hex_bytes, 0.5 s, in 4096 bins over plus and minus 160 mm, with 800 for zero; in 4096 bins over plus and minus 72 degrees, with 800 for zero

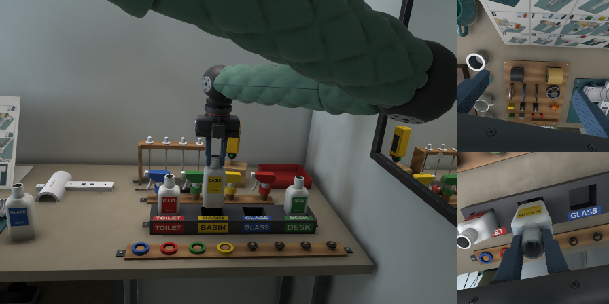R -9 385 952, 0 100 0, 99 0 11, 26. L -959 276 1049, 0 100 0, 100 0 -8, 110. Base. Camera 1383, 2 35 94, 100 -7 0

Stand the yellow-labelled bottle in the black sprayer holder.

80380884D800800800C8D8008047FE800800800000800800800
